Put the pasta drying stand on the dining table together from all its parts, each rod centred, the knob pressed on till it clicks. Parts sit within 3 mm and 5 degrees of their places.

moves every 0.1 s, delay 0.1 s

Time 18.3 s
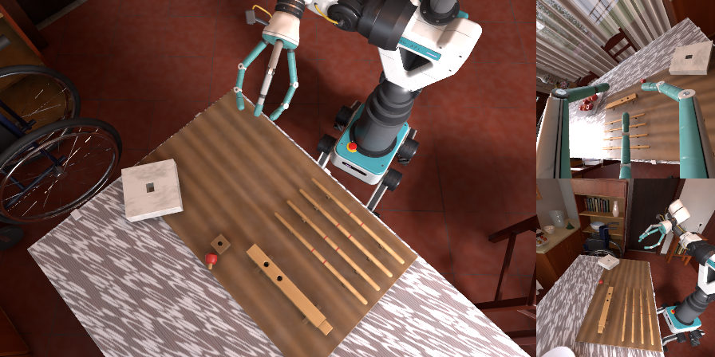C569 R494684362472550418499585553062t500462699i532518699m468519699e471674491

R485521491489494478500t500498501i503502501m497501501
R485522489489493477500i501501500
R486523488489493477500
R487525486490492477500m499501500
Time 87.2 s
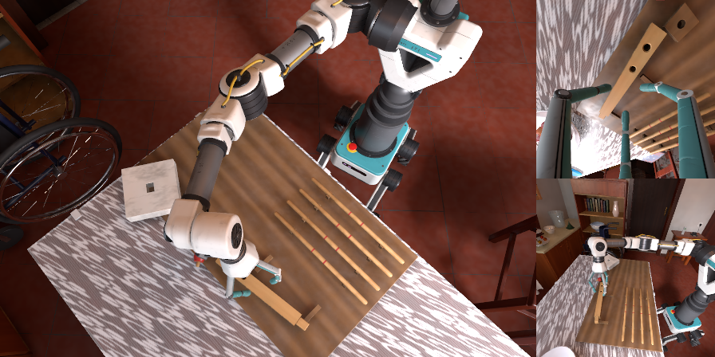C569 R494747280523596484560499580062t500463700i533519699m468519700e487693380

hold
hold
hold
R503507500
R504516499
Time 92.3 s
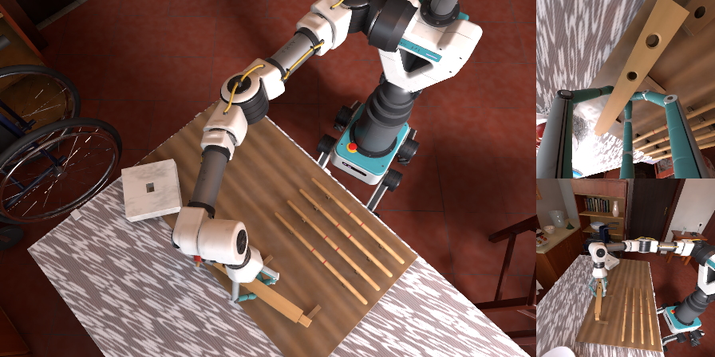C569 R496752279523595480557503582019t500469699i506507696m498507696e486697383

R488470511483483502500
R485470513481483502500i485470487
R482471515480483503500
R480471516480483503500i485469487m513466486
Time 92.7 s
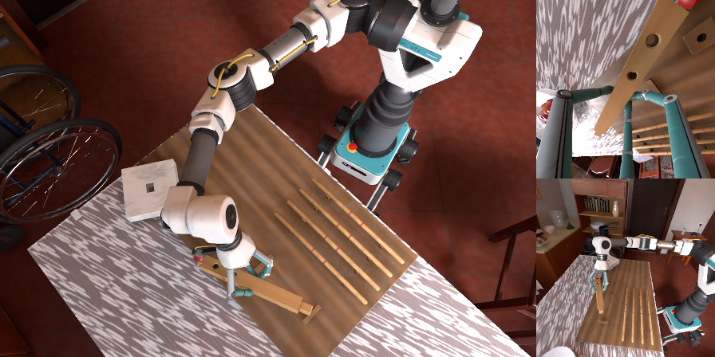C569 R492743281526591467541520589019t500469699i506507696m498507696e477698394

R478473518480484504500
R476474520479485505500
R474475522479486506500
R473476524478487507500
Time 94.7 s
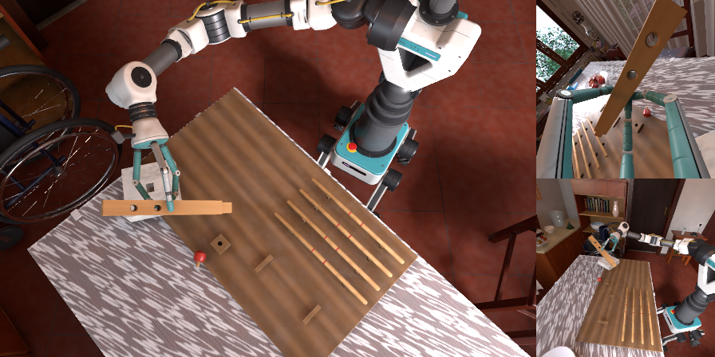C569 R441711319525535410451585520019t500469698i507507696m498507696e463718459

R471494530487495522500
R473495529488494523500
R474497528489494523500
R475497528490494524500
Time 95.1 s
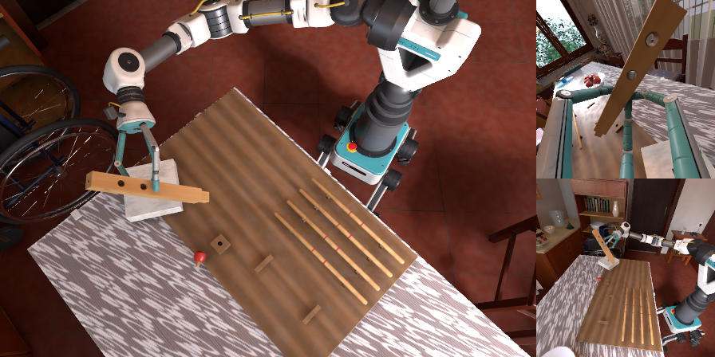C569 R431709328522527406431572504019t500469698i506507696m498507696e464721464

R476499527492494524500
R478501526493494525500
R480504524494494525500
R482506522495494525500i485470487m512467487
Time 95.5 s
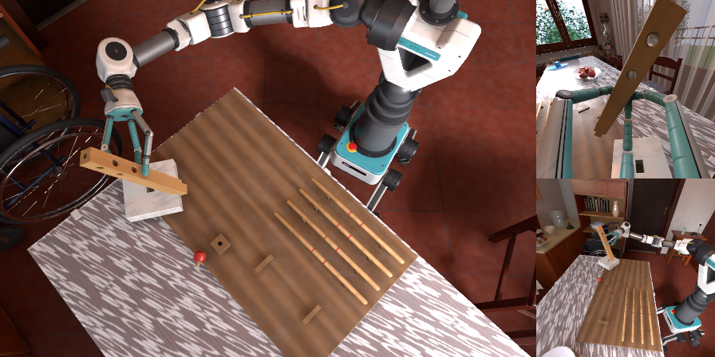C569 R422709336522524405414551493019t500469698i506507696m498507696e465723466

R484509520495493525500
R487513518496493525500
R489515515497493524500
R492518511498493522500
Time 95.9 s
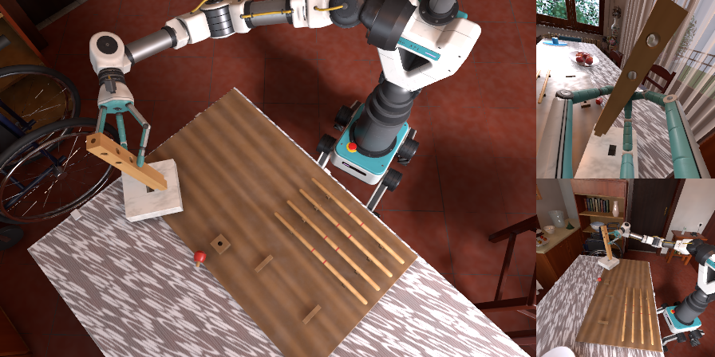C569 R417712342522524406405528485019t500469698i506507696m498507696e466724466

R496515508499494518500
hold
hold
hold
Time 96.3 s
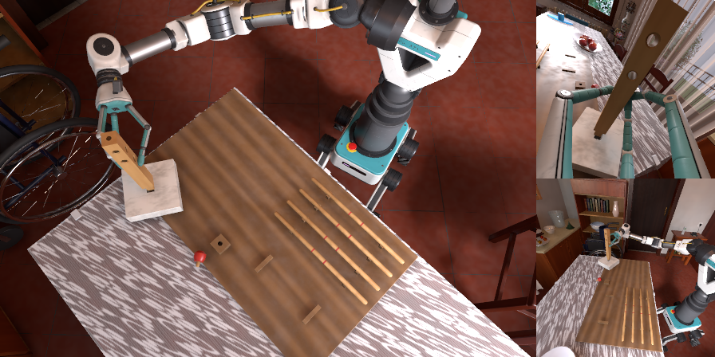C569 R414718345523527407403506477019t500469698i506507696m498507696e466725465

hold
hold
R501501500500501500500
R500505500500502500500
R500508500
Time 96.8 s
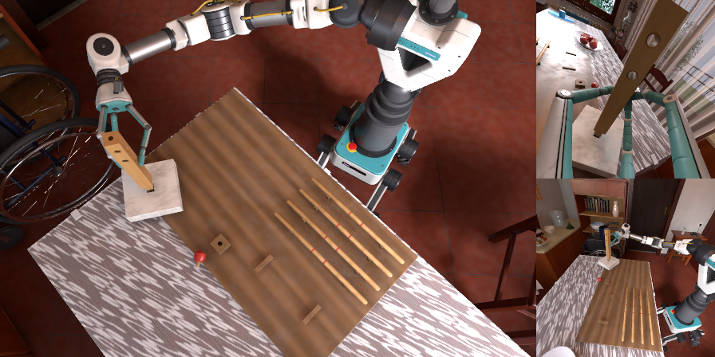C569 R414719345523527407403506478019t500469698i506507696m498507696e466725466

R501510500
R502512500
R502515500t500546482i486470487
R502517501
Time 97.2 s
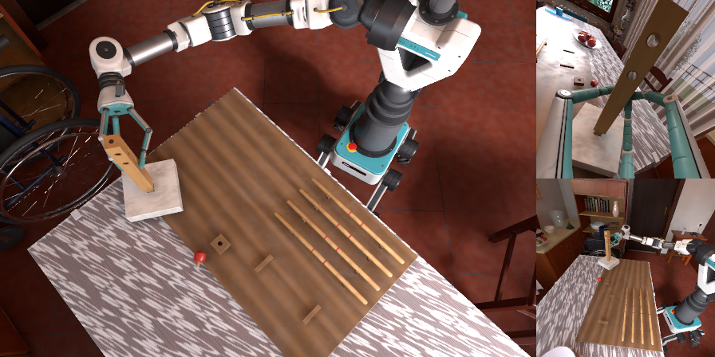C569 R414723345522527406402506479019t500469698i506506696m498507696e467727466

R502516501
R502512501
hold
hold
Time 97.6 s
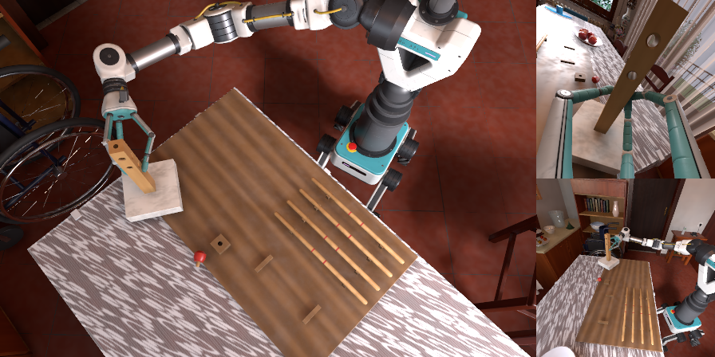C569 R414728345522527406402506479019t500468698i507506696m498507696e468729466

hold
hold
hold
hold
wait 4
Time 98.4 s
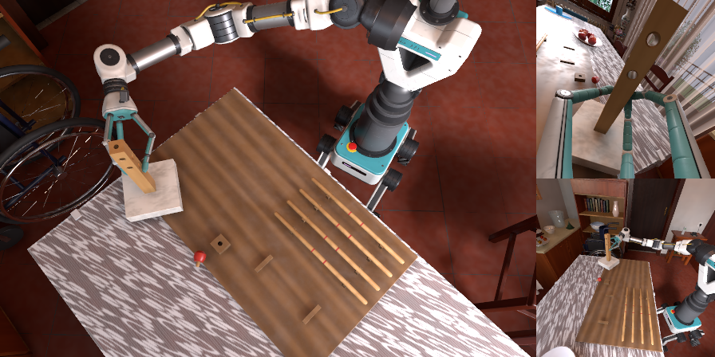C569 R414728345522526406402506479019t500468698i507506696m498507696e468729466

hold
hold
hold
hold
hold
hold
Rm511468487
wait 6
Rt500524493i490489495m508486495
Rt500499500i500500501m500500501
R502501500i501500500m499500500
Rt500499500i501500500m499500500
Rt500499500i501500499m498500499
Rt500498500i502501500m497501500
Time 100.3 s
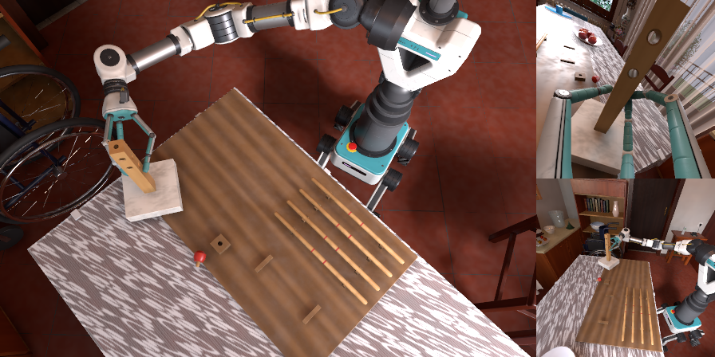C569 R414729345522527406402506479024t500465699i509508697m497508697e468730466

Rt500491500i514507501m484506501
Rt500486501i523511502m471511502
Rt500490501i520509502
Rt500498500m486505501
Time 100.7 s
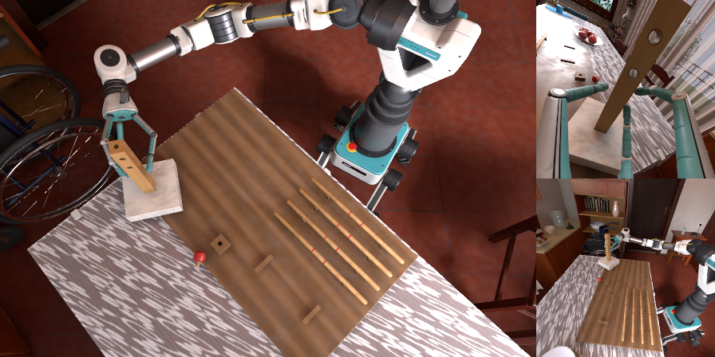C569 R414729345522527406402506479064t500452699i529517699m472518699e468730466

Rt500503500m496501501
Rt500505500
Rt500504500
Rt500504500
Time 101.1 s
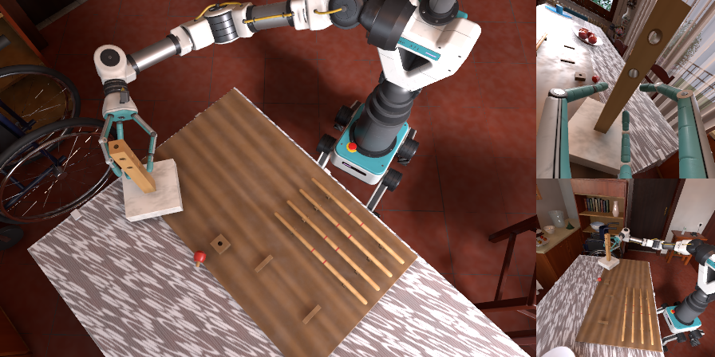C569 R414729345522527406402506479065t500457699i532518699m468519700e468729466

Rt500504500
Rt500504500
R501498503
R499495512
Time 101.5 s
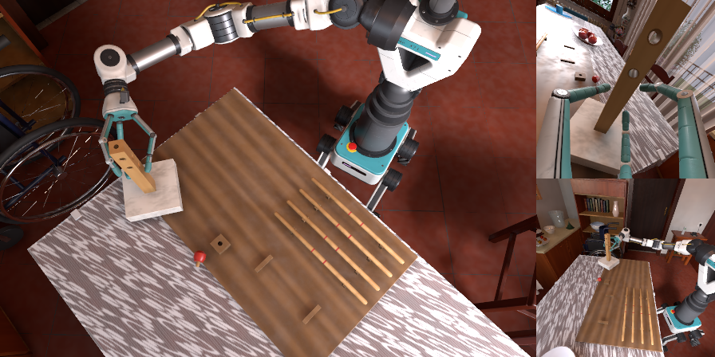C569 R414729345522527406402506479062t500462699i532518699m468519700e468729466

R497492525
R495488536
R496486542501500500500t500502500i498499500m502498500
R508484535506498502500t500508500i493496500m507496500
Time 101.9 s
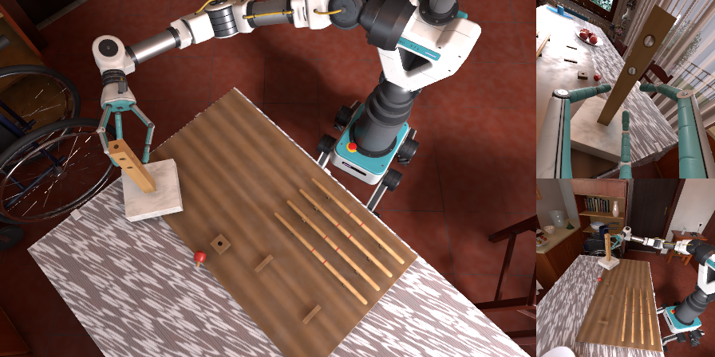C569 R412726354522527406402506479062t500462699i532518699m468519700e468727473

R526483523512497504500t500512500i490494500m510494500e499468530
R547483508516495506500t500512500i490494500m511494500
R562486496518495507500t500512500i490495500m510494500
R570489487517495507500t500508498i490494498m511494497
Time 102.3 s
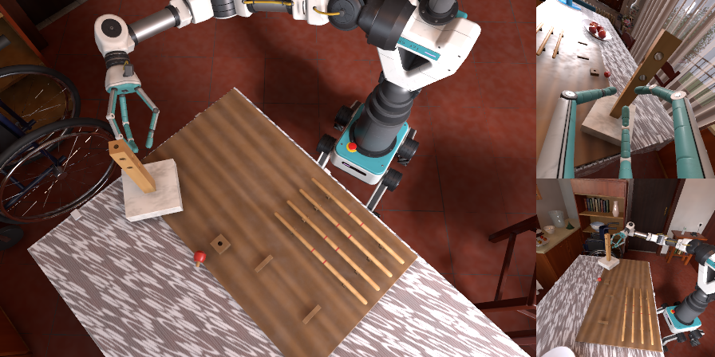C569 R423722359523542412403504476033t500477699i520512699m480511700e468715484

R573492482516494507500t500501500i500500501m501499500
R574494480514494507500t500502500i499499500m503498500
R573495479513494507500t500514496i485491494m516491494
R573497478513494507500t500500501i499499500m500500501
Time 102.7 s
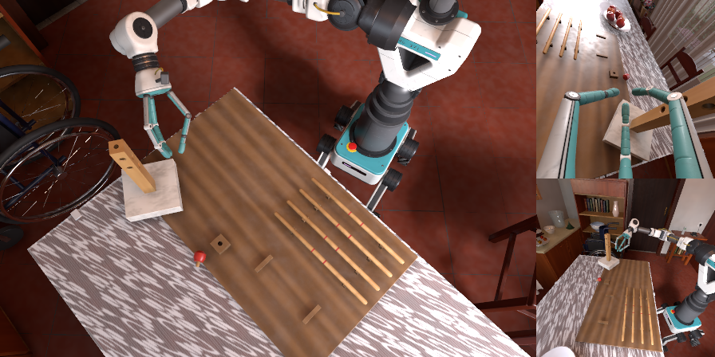C569 R446721354524558422404500471017t500484698i514508698m488507698e468706487

R572498477513494508500t500497502
R571500474513494508500t500492503
R571501473513494509500
R571503472513494510500m499501500
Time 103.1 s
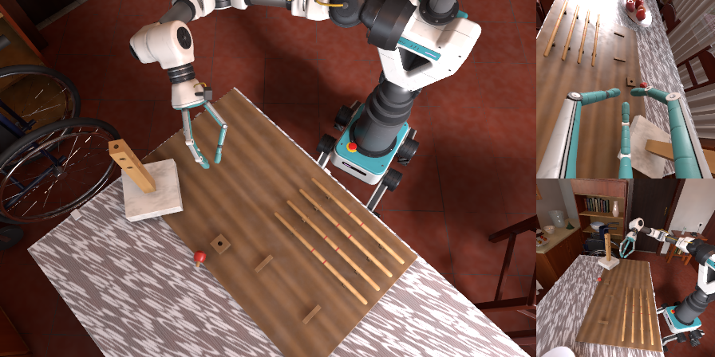C569 R469723347523571433407496464024t500481700i516509699m484509700e464710475

R571505472512494510500
R570507471512494511500
R570509471512493511500
R569511470513493512500
